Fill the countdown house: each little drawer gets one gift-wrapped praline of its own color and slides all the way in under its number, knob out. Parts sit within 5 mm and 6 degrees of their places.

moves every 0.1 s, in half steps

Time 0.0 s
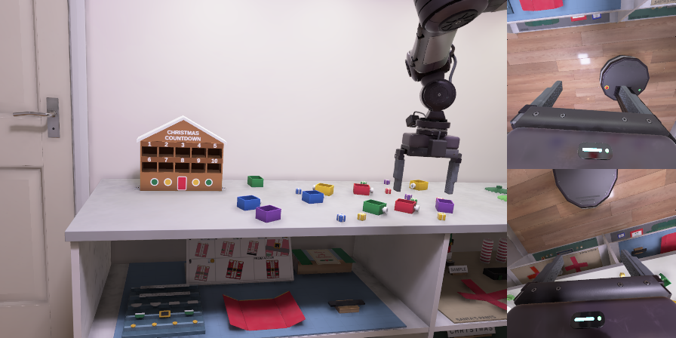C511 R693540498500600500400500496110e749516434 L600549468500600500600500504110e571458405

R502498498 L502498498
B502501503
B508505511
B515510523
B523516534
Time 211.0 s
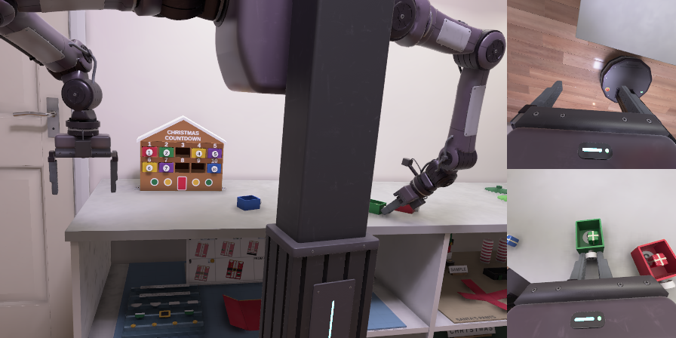C511 R613587556451572549570500571020e638463502 L408560465500600500593500536110e401469396

R486454499
R469450502500502500500
R441452506500506500500
R416460509500510500500
R404472508500510500500
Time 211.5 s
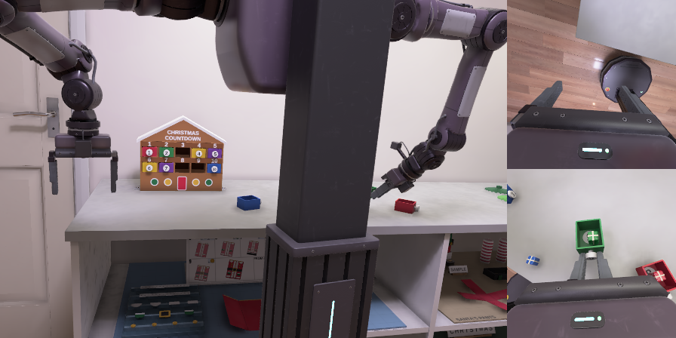C511 R603576557452572550573500569020e639452501 L408560465500600500593500536110e401469396

R400482507502510500500
R398488507502510502500
R398490507500512502500
R398490507500512500500
R399490505500510500500
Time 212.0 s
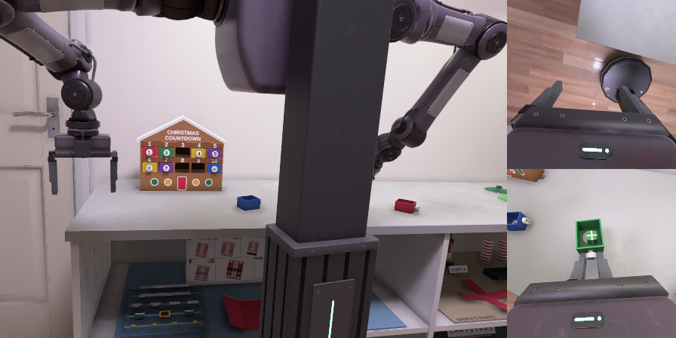C511 R572571560459572556580500559020e638458503 L408560465500600500593500536110e401469396

R396490506500510500500
R396492506500512500500
R399494505500512500500
R399494505500512500500e463572531
R398494507500512500500
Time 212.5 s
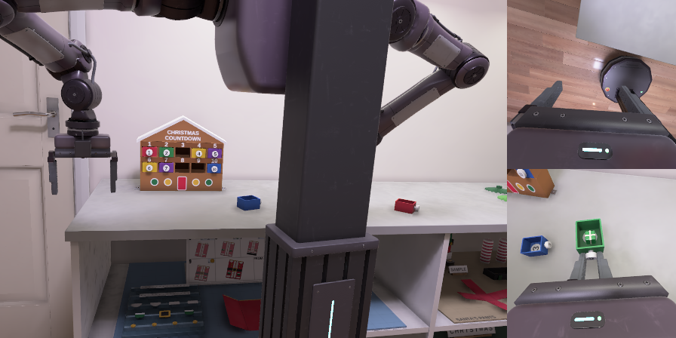C511 R543570562465572560587500550020e632476509 L408560465500600500593500536110e401469396

R398494509500510500500
R400496507500510500500
R400496509502512500500
R400498509500512500500
R399498511500510500500
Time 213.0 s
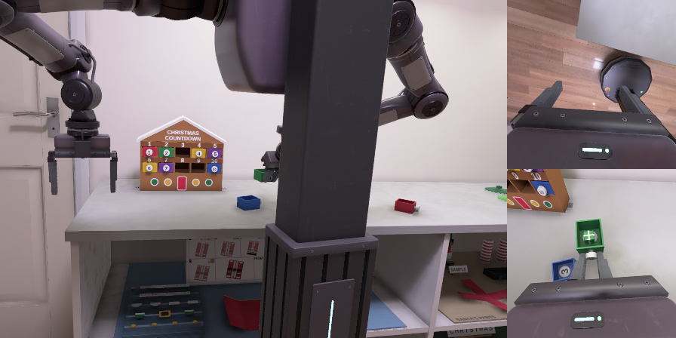C511 R514569565472572563591500540020e613497517 L408560465500600500593500536110e401469396

R399500513500510500500
R401500515502512502500
R401498515502512502500
R402500516500510500500
R402502518500510500500
